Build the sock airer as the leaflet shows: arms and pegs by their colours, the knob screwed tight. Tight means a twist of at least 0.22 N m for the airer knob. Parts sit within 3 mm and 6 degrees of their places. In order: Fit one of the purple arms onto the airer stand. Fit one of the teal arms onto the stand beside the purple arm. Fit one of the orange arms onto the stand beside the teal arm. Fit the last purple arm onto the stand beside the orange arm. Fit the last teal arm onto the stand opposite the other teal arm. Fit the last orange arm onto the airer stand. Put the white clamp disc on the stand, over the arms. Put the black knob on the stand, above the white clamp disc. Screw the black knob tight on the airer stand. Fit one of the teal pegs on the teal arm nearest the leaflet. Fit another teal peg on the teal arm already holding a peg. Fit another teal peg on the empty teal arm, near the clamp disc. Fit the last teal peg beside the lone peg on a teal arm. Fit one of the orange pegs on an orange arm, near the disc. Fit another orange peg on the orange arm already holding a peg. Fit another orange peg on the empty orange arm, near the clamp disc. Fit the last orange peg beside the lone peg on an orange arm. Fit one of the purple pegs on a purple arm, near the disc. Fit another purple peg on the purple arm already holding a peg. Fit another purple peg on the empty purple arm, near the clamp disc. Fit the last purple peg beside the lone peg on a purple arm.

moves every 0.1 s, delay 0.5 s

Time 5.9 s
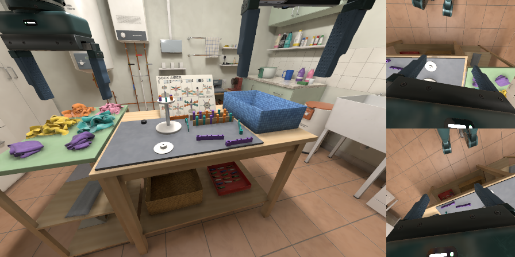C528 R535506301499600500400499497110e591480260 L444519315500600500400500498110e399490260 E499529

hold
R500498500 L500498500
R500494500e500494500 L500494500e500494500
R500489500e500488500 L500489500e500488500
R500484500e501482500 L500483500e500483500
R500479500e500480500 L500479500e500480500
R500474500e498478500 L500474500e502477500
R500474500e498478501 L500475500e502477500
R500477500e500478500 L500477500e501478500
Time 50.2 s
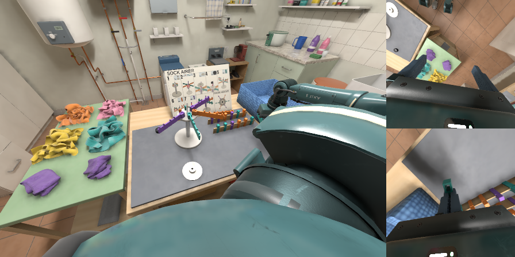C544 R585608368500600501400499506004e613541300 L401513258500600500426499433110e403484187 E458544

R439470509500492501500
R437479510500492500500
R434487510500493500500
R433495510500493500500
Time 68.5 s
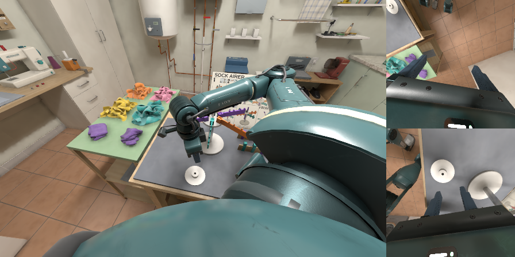C544 R505608317519598506474499597044e562546346 L401513258500600500426499433110e403484187 E458544

hold
hold
hold
R498502504
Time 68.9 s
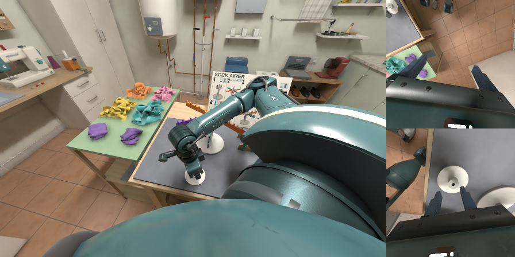C544 R505621313520598507469500595044e558553346 L401512258500600500426499433110e403483187 E458544

R498506507
R499513506500499500500
R500518502
R500519500
R499516500
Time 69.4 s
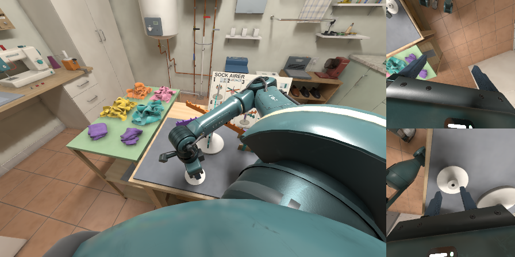C544 R505622314520598507469500595044e558553346 L401513258500600500426499433110e403483187 E458544

R500509500
R500503500
hold
R500500500500500500460
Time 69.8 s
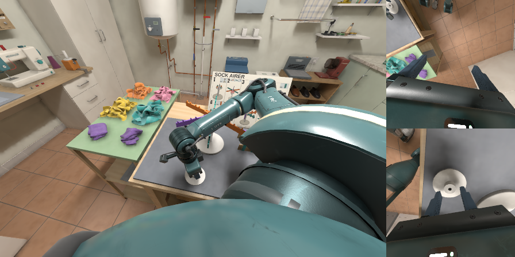C544 R504628316520598507468500595044e557555346 L401513258500600500426499433110e403483187 E458544

R500500500500500500460
R500500500500500500461
hold
hold
